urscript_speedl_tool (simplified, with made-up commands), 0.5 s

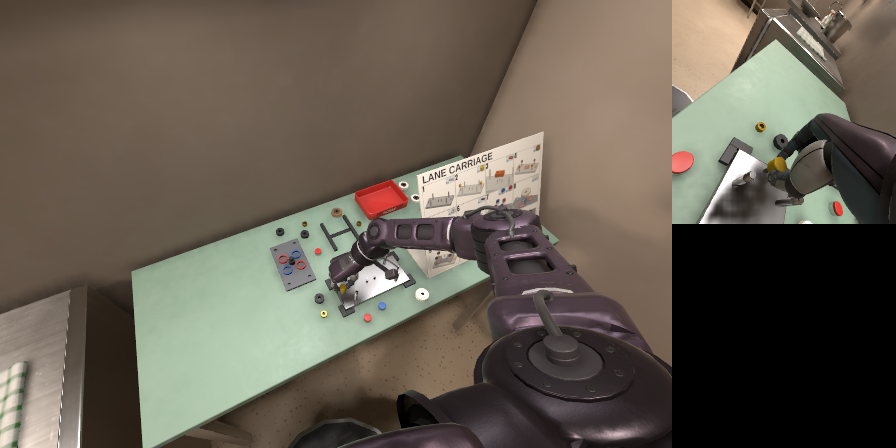R 17 707 357, 0 100 0, -96 0 -27, 5, tips 13 27 104, 13 52 105, 5 38 53, -9 36 47, -18 36 43. Base. Camera 757, 0 78 62, 100 0 0

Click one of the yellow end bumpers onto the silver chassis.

speedl(in_tool([0.001, 0.002, 0.013, 0.00, 0.00, 0.00]), a=5)
rq_move(255)
set_thumb([0.003, -0.002, 0.000])
set_index([0.000, 0.000, 0.000])
set_middle([0.000, 0.000, 0.000])
set_ring([0.000, 0.000, 0.000])
set_little([0.000, 0.000, 0.000])
set_base([0.000, 0.000, 0.000])
